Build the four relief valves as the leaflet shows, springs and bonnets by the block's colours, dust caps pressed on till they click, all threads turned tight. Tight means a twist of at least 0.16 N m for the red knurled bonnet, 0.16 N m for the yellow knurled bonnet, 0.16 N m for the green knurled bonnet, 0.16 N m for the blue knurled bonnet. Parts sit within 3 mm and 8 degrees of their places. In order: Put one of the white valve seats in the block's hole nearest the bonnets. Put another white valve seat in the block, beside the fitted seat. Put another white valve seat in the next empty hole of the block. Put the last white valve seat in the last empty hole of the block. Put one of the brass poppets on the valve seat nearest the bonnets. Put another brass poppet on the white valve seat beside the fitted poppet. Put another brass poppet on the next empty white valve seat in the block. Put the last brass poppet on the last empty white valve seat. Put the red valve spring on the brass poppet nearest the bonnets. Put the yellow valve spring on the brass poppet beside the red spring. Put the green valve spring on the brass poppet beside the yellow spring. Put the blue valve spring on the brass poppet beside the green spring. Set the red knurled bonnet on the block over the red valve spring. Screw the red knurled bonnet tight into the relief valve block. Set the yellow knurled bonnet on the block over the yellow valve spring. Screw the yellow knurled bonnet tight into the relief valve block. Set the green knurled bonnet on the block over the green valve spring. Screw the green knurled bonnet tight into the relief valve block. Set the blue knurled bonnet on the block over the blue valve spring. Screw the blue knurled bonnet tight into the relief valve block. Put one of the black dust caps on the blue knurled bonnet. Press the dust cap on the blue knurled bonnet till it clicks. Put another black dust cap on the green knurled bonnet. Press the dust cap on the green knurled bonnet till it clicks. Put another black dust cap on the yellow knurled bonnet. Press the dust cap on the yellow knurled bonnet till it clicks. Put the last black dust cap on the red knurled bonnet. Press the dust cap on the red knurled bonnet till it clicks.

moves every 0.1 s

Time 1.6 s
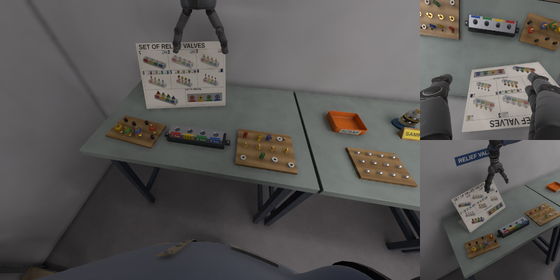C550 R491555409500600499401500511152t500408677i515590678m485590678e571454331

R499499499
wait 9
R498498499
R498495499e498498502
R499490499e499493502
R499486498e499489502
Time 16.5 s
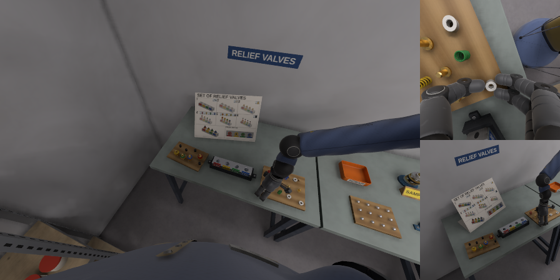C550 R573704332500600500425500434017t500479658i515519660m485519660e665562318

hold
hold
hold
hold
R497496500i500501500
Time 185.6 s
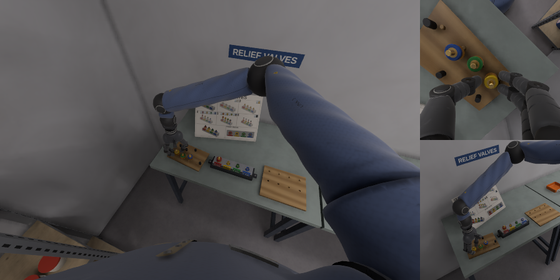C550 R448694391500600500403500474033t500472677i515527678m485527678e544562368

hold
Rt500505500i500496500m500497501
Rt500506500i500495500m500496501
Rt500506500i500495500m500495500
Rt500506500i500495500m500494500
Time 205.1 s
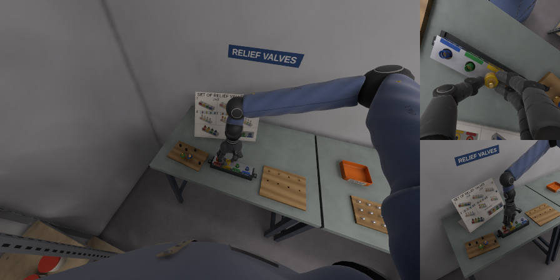C550 R526687369500600500401500489020t500478676i515521678m485520678e624561352

Rt500505499i500494498m500495499
Rt500504499i500495498m500496499
R500497499t500501500i500498500m500499500
R500495499501497500500t500499500i500501500m500501500
R499495499501488500500t500498500i500502500m500502500
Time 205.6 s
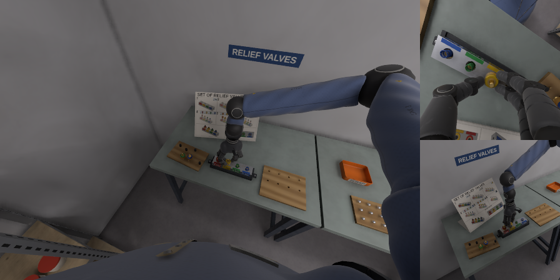C550 R526686369500600500401500487022t500477676i515522679m485522678e624561352

R499496499500478500500t500497499i500502499m500502499
R498498499500466499500
R498500500500456499500t500499500e496490503
R498501500500452500500
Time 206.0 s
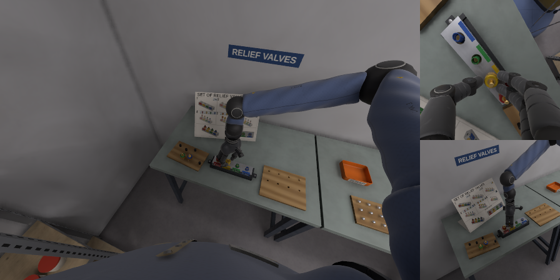C550 R525686369500600500417500444026t500475676i515524678m485524677e623558353

R498500500500452500500e497487502
R499500499500452499500i500501500
R498499499500452499500
R498500499500451500500e497490502
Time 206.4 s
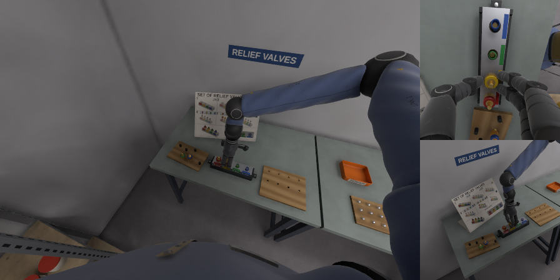C550 R525687369501600500475500403027t500475676i515525678m485524677e620553355

R498499499500451500500m500501500
R498498499500450500500t500499500m500501501
R498497498500450500500e495485502
R498496499500449499500
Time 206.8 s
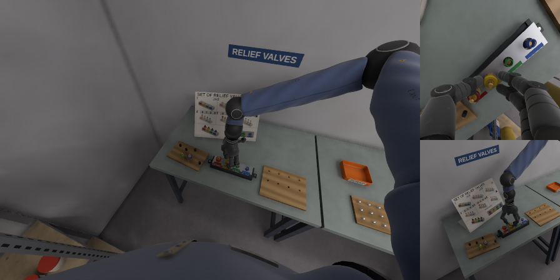C550 R525686369500600500546500411028t500474676i515525678m485525678e618546356

R498496499500450499500
R498497499500449500500e494485502
R499498498500449500500
R499499498500449500500
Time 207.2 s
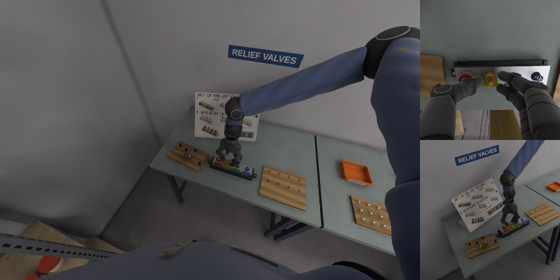C550 R525686369500600500594500467028t500474676i515525678m485525678e614540357

R499500498500450500500
R499500499500450500500e491486502
R499500499500449499500
R499500499500450499500
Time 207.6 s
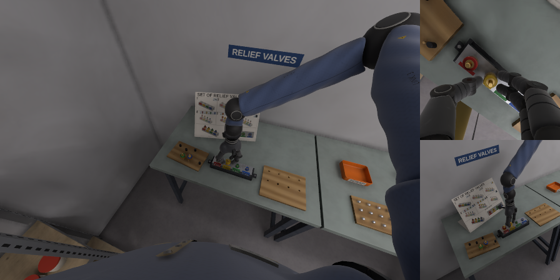C550 R525686369500600500592500540028t500474676i515525678m485525678e609533358

R499501498500451500500
R500500498500457500500e504503499
R500499499500466500500e508508498
R500499499500480500500
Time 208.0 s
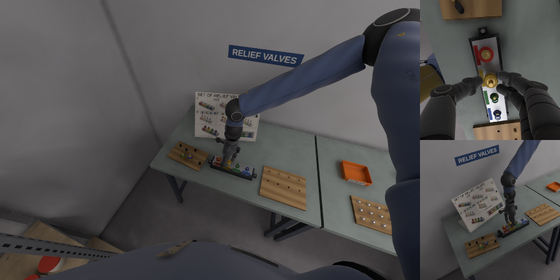C550 R525687369500600500551500586028t500474676i515525678m485525678e609532358

hold
hold
R498499499500500500500
hold
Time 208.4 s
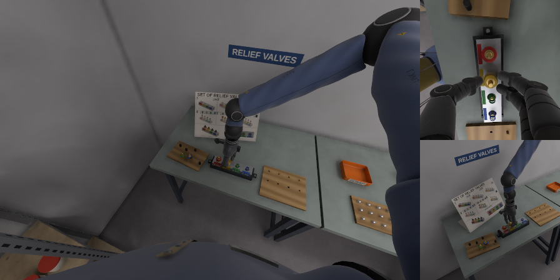C550 R525687369500600500545500589028t500474676i515525678m485525678e609532358

Rt500502501i500496500m500496500
Rt500504501i500495500m500494500
R499499499500501500500t500505500i500495500
R499499499500503500500t500501500i500495500m500494500
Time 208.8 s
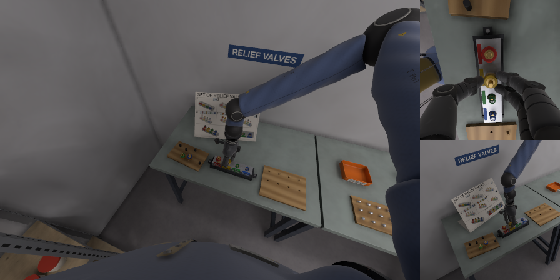C550 R525687369500600500546500589022t500476677i515521678m485521679e609532358

R499499499500506499500t500502499i500499499m500498499
R499499499500515500500t500506498i500497499m500496498
R498499499500527500500t500510497i500495498m500494498
R499499499500538500500t500512496i500493497m500492497
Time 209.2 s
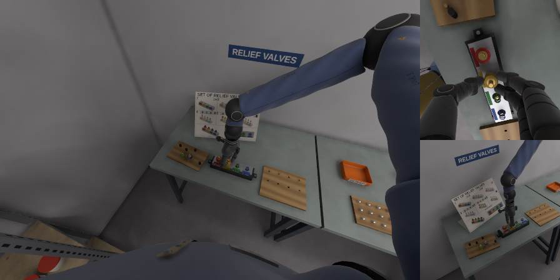C550 R525687369500600500569500572020t500478677i515520678m485520678e611535358

R499499500500546500500t500511496
R499499500500551500500i500492497m500492497e511516497
R499499500501551500500i500493498
R500498500501551500500
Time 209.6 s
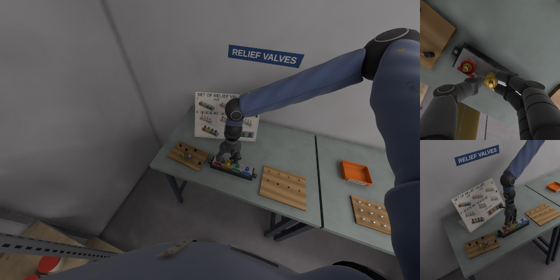C550 R525687369500600500600500507019t500478677i515520678m485519678e615541357

R500498500500551500500e508514497
R500499500500550500500
R500499500500549500500
R500498500500549500500
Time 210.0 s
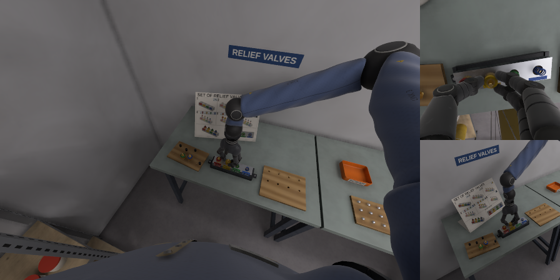C550 R525687369500600500578500438019t500477677i515519678m485519678e618548356

R500498500500549500500e508513497
R500499500500549500500
R500498500500549500500
R501498500500548500500
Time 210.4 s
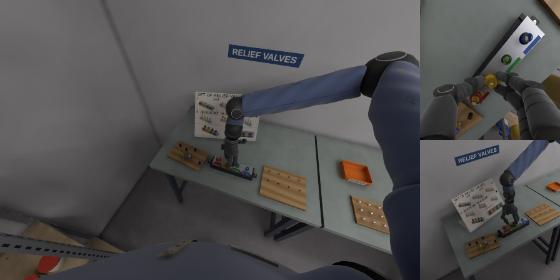C550 R525687369500600500517500402019t500478677i515520678m485519678e621553354

R501499499500549500500e504511497
R501498499500549499500
R500498499500548500500
R501499499501548500500
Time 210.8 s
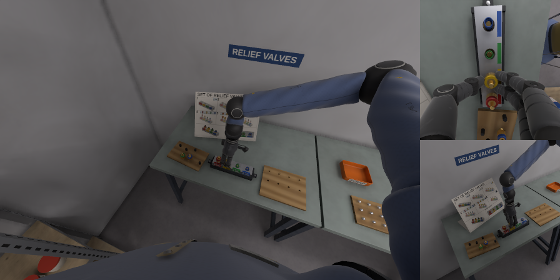C550 R525687369500600500448500414019t500478676i515520678m485520678e623558353

R501499498500549500500e505512496
R500498498500549500500
R500499498500545500500e501502499
R500499499500538500500e498489502
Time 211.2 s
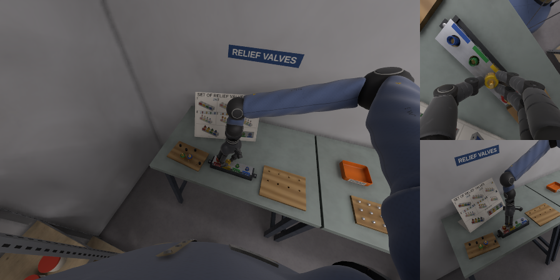C550 R526687369500600500406500467019t500479676i515520678m485520678e624562352

R499498499500527500500
R499498499500513499500
hold
hold
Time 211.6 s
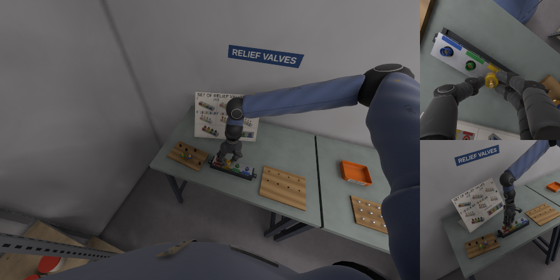C550 R526687369500600500401500484019t500479676i515521678m485520678e623561353

R499496499500499500500t500507498i500493498m500492498
R499495499500497500500t500503499i500497499m500497499
R499495499500488500500t500499500i500501500m500501500
R499495499501477500500t500498500i500502500m500502500
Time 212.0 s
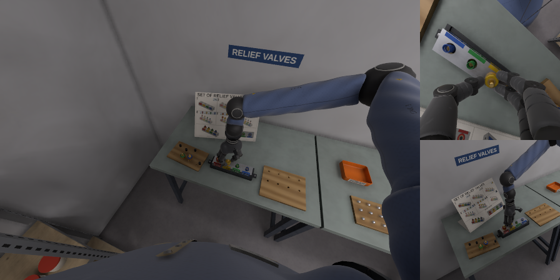C550 R526687369500600500404500472022t500478677i515522678m485522679e624560352

R499496499501465500500t500497500i500503500m500503500e499489501
R498499499500455499500e496488503
R498501500500451499500
R498501500500451499500e496489503
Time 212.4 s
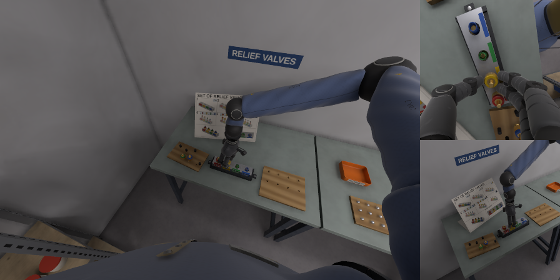C550 R525688369500600500441500420027t500475677i515525678m485524679e622556354

R499501500500450500500t500499500
R498499499500450500500e495487503
R498498499500450500500t500499500
R498499499500450499500
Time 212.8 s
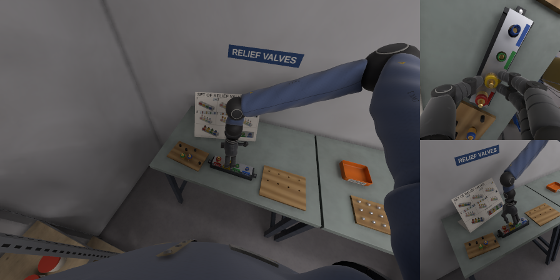C550 R525687369500600500511500401028t500474677i515525678m485524679e619549355

R498499498500450499500e494486503
R498496499500451500500
R498495499500450500500
R499497498500450499500e494485502
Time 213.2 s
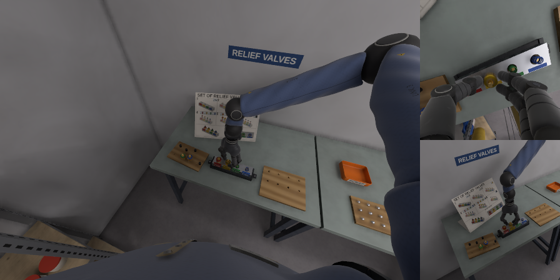C550 R525687369500600500575500433028t500474677i515525678m485524679e616544357

R498497498500450500500
R498498498500450500500e492485502
R499498499500450500500
R499500499500450499500
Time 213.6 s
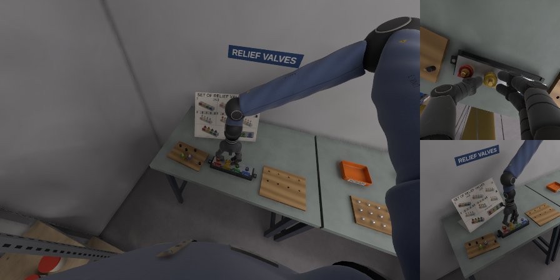C550 R525686369500600500600500501028t500474677i515525678m485524679e612536358

R499501499500450499500e489487503
R499501498500450500500
R499500498500451500500
R499500498500453500500
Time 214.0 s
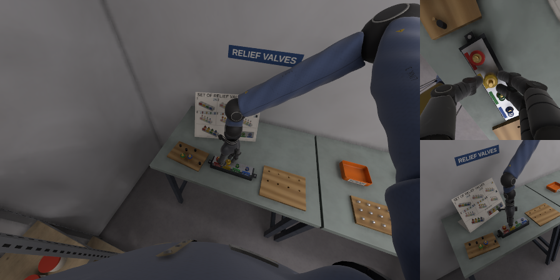C550 R525687369500600500574500568028t500474677i515525678m485524679e607530359

R500500498500460500500e503505499
R500499499500470500500e508509498
R500499499500484500500
hold
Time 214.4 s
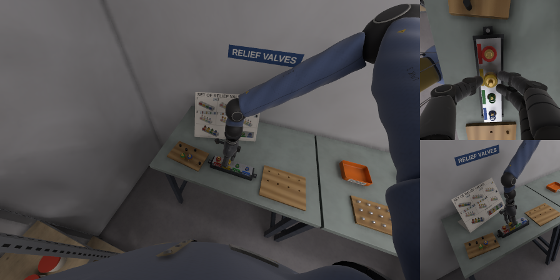C550 R525687369500600500545500590028t500474677i515525678m485524679e608531359

hold
hold
Rt500505500i500494500m500494500
R499499499500501500500
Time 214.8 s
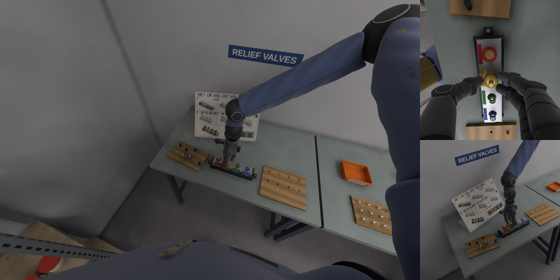C550 R525687368500600500545500589024t500476677i515523679m485522679e608531359

R499499499500503500500t500505500i500494500m500494500
R499499500500506500500t500502499i500498499m500498499
R499499500500517500500t500505498i500496498m500495498
R499499499500528500500t500509497i500494498m500493497
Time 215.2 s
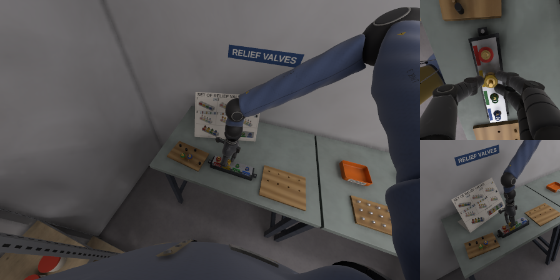C550 R525687369500600500560500580021t500477677i515520678m485520678e609532359

R499499500500539500500t500511496i500493497m500492497
R499499500500547500500
R499499500500550500500t500511496e508515498
R499498500500551500500i500493498
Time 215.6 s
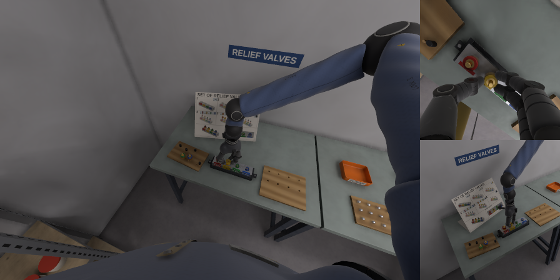C550 R525687369500600499597500524019t500477677i515520678m485519678e613538358

R499498500500551500500m500493498
R500499500500551500500
R500499500500552499500
R500498500500551499500
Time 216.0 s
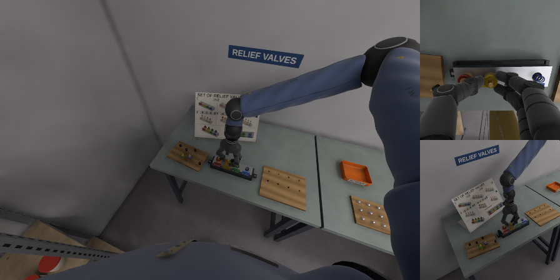C550 R525687369500600499587500450019t500477677i515519678m485519678e617546356

R500498500501550500500e506512497
R500499500501549500500
R501498500500549500500
R501498500500549500500
